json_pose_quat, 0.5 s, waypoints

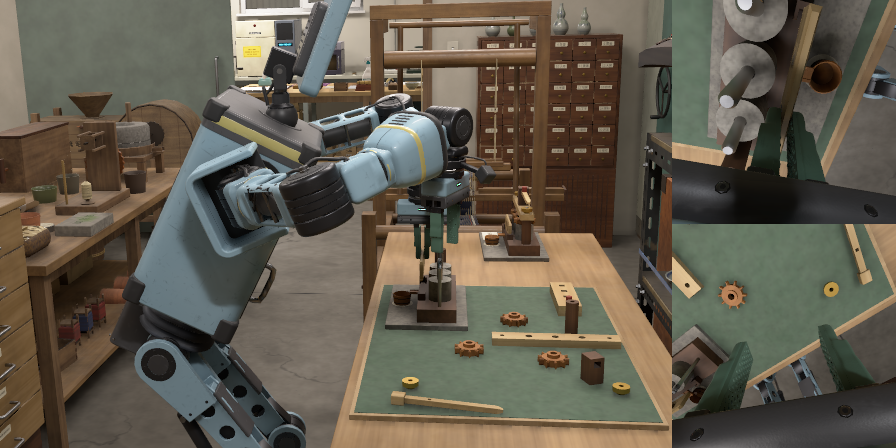R 429 -354 264, -1 0 -100, -49 -87 0, 60. L 422 26 135, 0 0 -100, -99 12 0, 8. Base. Camera 254 -1863 671, -1 97 -24, 100 1 -3
{"right": {"position": [0.429, -0.354, 0.264], "rotation": [0.000, 0.967, -0.254, -0.005], "gripper": 0.060}, "left": {"position": [0.422, 0.026, 0.135], "rotation": [0.001, 0.663, -0.749, -0.002], "gripper": 0.008}, "base": [0.000, 0.000, 0.000]}

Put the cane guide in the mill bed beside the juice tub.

{"right": {"position": [0.429, -0.353, 0.264]}, "left": {"position": [0.422, 0.026, 0.116], "rotation": [0.001, 0.664, -0.748, -0.001], "gripper": 0.000}}
